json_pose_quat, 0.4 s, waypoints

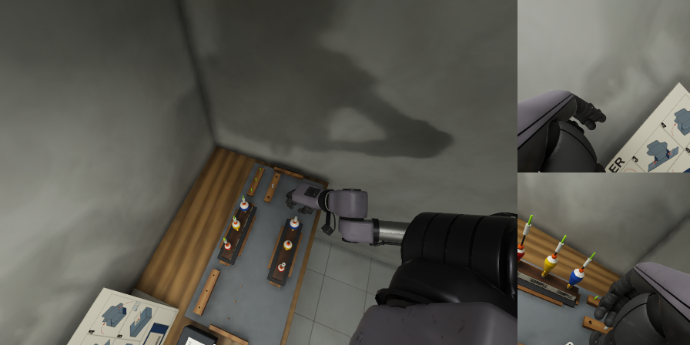R 263 -365 239, 9 0 -100, 100 1 9, 14, tips 16 35 123, 22 64 125, 5 64 124, -11 40 65, -27 38 59. L 449 340 395, 0 0 -100, -100 0 0, 96, tips 15 12 123, 26 -105 124, 5 -106 125, -16 -106 122, -40 -102 103. Base. Head -54 60. Camera 199 -54 987, 29 -40 -87, -81 -58 0
{"right": {"position": [0.263, -0.365, 0.239], "rotation": [0.030, 0.704, 0.709, 0.031], "gripper": 0.014, "thumb": [0.016, 0.035, 0.123], "index": [0.022, 0.064, 0.125], "middle": [0.005, 0.064, 0.124], "ring": [-0.011, 0.040, 0.065], "little": [-0.027, 0.038, 0.059]}, "left": {"position": [0.449, 0.340, 0.395], "rotation": [0.001, 0.707, -0.707, 0.000], "gripper": 0.096, "thumb": [0.015, 0.012, 0.123], "index": [0.026, -0.105, 0.124], "middle": [0.005, -0.106, 0.125], "ring": [-0.016, -0.106, 0.122], "little": [-0.040, -0.102, 0.103]}, "base": [0.000, 0.000, 0.000], "head": [-0.948, 1.052]}

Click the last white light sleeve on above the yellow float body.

{"right": {"position": [0.334, -0.418, 0.249], "rotation": [0.028, 0.679, 0.733, 0.031], "gripper": 0.021, "thumb": [0.015, 0.029, 0.124], "index": [0.022, 0.065, 0.125], "middle": [0.005, 0.065, 0.126], "ring": [-0.011, 0.040, 0.066], "little": [-0.027, 0.038, 0.060]}, "left": {"position": [0.450, 0.340, 0.396], "rotation": [0.000, 0.707, -0.707, 0.000]}}
